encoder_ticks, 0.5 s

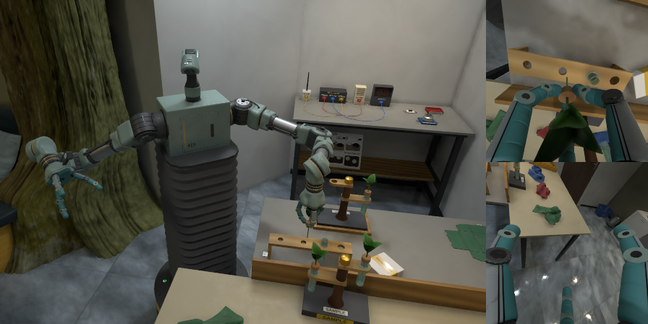R joints -38 46 83 122 -101 94 -141, 288 -506 354, 83 34 -45, 34 -94 -6, 142, tips 0 -82 147, 71 41 147, -71 41 147. L joints 79 41 -75 87 -140 120 100, 554 262 198, 0 1 -100, -11 99 1, 19, tips 0 18 146, 14 -9 146, -16 -9 145. Torso joints 452. Base. Camera 1378 -423 1058, -78 38 -50, 43 90 2
1613,2572,2989,3441,902,3121,446,142,0,-82,147,71,41,147,-71,41,147,2945,2512,1193,3035,455,3409,3183,19,0,18,146,14,-9,146,-16,-9,145,452,0,0,2048

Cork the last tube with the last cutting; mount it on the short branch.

1613,2572,2989,3441,902,3121,446,142,0,-82,147,71,41,147,-71,41,147,2989,2518,1139,2991,510,3369,2896,4,0,7,141,-1,1,137,-2,-2,138,452,0,0,2048
